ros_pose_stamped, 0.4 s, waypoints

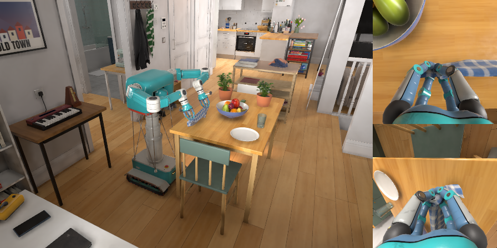R 483 -114 113, 42 1 -91, -65 70 -30, 3, tips 0 -4 124, 8 0 126, 0 12 125, -12 0 126. L 481 165 112, 42 0 -91, 66 -69 31, 1, tips 0 7 125, 11 0 126, 0 -7 128, -10 0 125. Base. Camera 1305 -1603 931, -45 77 -45, 87 50 -1
right_pose: {position: {x: 0.4833, y: -0.1143, z: 0.1129}, orientation: {x: -0.381, y: 0.899, z: -0.082, w: 0.200}}
right_gripper: {position: 0.0028}
right_thumb: {thumb_x: 0.0000, thumb_y: -0.0040, thumb_z: 0.1243}
right_index: {index_x: 0.0075, index_y: 0.0000, index_z: 0.1256}
right_middle: {middle_x: 0.0000, middle_y: 0.0122, middle_z: 0.1246}
right_ring: {ring_x: -0.0115, ring_y: 0.0000, ring_z: 0.1258}
left_pose: {position: {x: 0.4813, y: 0.1649, z: 0.1117}, orientation: {x: 0.896, y: 0.386, z: 0.201, w: 0.084}}
left_gripper: {position: 0.0010}
left_thumb: {thumb_x: 0.0000, thumb_y: 0.0073, thumb_z: 0.1246}
left_index: {index_x: 0.0112, index_y: 0.0000, index_z: 0.1255}
left_middle: {middle_x: 0.0000, middle_y: -0.0071, middle_z: 0.1281}
left_ring: {ring_x: -0.0102, ring_y: 0.0000, ring_z: 0.1252}
base: {forward: 0.0000, left: 0.0000, turn_left: 0.000}

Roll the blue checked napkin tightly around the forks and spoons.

right_pose: {position: {x: 0.4832, y: -0.1146, z: 0.1131}, orientation: {x: -0.381, y: 0.899, z: -0.082, w: 0.200}}
right_gripper: {position: 0.0000}
right_thumb: {thumb_x: 0.0000, thumb_y: 0.0081, thumb_z: 0.1174}
right_index: {index_x: -0.0106, index_y: 0.0000, index_z: 0.1141}
right_middle: {middle_x: 0.0000, middle_y: -0.0054, middle_z: 0.1152}
right_ring: {ring_x: 0.0095, ring_y: 0.0000, ring_z: 0.1146}
left_pose: {position: {x: 0.4811, y: 0.1649, z: 0.1121}, orientation: {x: 0.896, y: 0.386, z: 0.201, w: 0.084}}
left_gripper: {position: 0.0000}
left_thumb: {thumb_x: 0.0000, thumb_y: -0.0061, thumb_z: 0.1169}
left_index: {index_x: -0.0094, index_y: 0.0000, index_z: 0.1136}
left_middle: {middle_x: 0.0000, middle_y: 0.0158, middle_z: 0.1166}
left_ring: {ring_x: 0.0082, ring_y: 0.0000, ring_z: 0.1137}
